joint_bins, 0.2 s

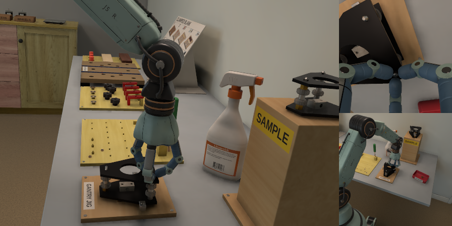R joints 27 27 92 6 51 34, 454 -242 68, 0 0 -100, 43 -90 0, 10, tips 0 -13 132, 11 7 132, -12 7 132. Torso joints 156. Base. Camera 204 -803 440, 41 84 -34, 91 -40 10

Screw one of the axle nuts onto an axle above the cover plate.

129 128 129 130 127 35 18 128 128 128 128 128 128 128 128 128 128 128 128 128
